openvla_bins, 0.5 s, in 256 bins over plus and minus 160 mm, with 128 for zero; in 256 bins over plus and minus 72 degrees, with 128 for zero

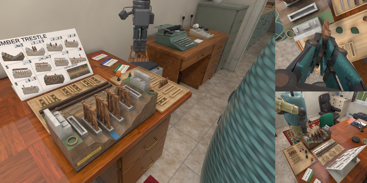R 7 -192 662, -4 81 59, -13 -59 80, 9. Base. Camera 525, 4 -81 -58

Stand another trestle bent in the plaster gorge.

71 164 63 126 151 144 14 128 128 128
